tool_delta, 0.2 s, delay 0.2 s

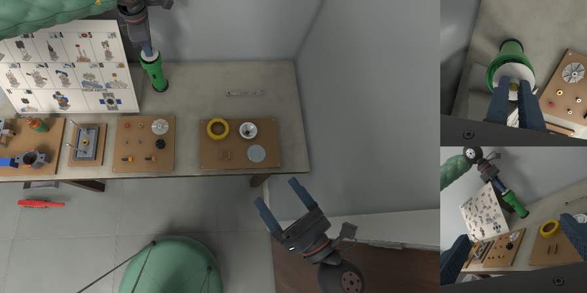R 144 553 72, -52 7 85, 78 43 45, 110. L -198 593 494, 0 100 -1, 19 -1 -98, 12. Camera 789, 2 95 31, 100 -2 0

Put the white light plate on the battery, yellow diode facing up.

R500500500500500500500 L498497500500500500496
